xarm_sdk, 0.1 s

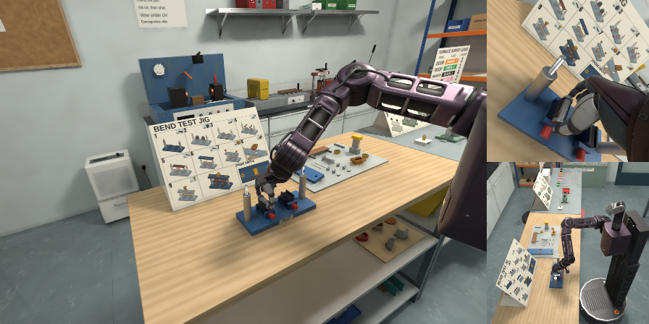R 507 78 66, 1 1 -100, 96 -27 0, 34, tips 13 6 105, 13 68 105, 5 37 53, -8 36 48, -18 35 43. Base. Camera 115 511 472, 67 -61 -43, -69 -72 -6
arm.set_servo_cartesian([506.6, 78.0, 65.7, 179.8, -0.4, 74.1])
arm.set_gripper_position(362)
arm.move_thumb(12.6, 5.9, 104.8)
arm.move_index(12.9, 68.3, 105.3)
arm.move_middle(5.2, 37.3, 53.3)
arm.move_ring(-8.1, 35.5, 47.7)
arm.move_little(-18.2, 35.1, 43.1)
base.move(0.0, 0.0, 0.0)

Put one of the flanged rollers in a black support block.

arm.set_servo_cartesian([506.4, 77.8, 65.6, 179.8, -0.4, 74.1])
arm.set_gripper_position(380)
arm.move_thumb(12.6, 3.9, 104.8)
arm.move_index(12.9, 70.3, 105.3)
arm.move_middle(5.2, 37.3, 53.2)
arm.move_ring(-8.2, 34.8, 48.3)
arm.move_little(-18.0, 35.2, 43.1)
base.move(0.0, -0.1, 0.0)
